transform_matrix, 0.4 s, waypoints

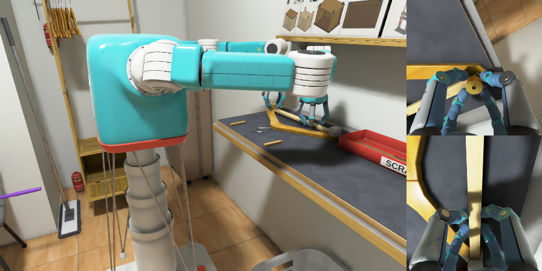R 544 -203 38, 2 3 -100, 73 -69 0, 23, tips 0 -17 122, 19 0 122, 0 19 122, -17 0 122. L 538 9 52, -1 0 -100, -31 95 0, 29, tips 0 21 123, 22 0 123, 0 -22 123, -21 0 123. Base. Camera -103 -923 366, 32 87 -37, 93 -36 -5
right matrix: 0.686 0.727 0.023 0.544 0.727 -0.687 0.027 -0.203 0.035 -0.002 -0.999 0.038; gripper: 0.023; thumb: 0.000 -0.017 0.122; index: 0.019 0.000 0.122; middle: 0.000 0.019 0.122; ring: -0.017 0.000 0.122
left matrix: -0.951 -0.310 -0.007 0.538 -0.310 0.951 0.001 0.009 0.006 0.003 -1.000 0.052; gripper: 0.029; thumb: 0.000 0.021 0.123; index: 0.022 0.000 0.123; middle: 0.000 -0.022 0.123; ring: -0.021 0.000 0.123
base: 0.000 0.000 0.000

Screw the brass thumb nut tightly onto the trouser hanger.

right matrix: 0.686 0.727 0.023 0.544 0.727 -0.687 0.029 -0.203 0.037 -0.004 -0.999 0.038; gripper: 0.008; thumb: 0.001 -0.001 0.113; index: -0.004 -0.002 0.109; middle: 0.004 -0.002 0.111; ring: 0.001 -0.002 0.113
left matrix: -0.999 0.035 -0.007 0.538 0.035 0.999 0.004 0.008 0.007 0.003 -1.000 0.052; gripper: 0.008; thumb: 0.000 0.018 0.123; index: 0.014 0.000 0.123; middle: 0.000 -0.014 0.123; ring: -0.018 0.000 0.123
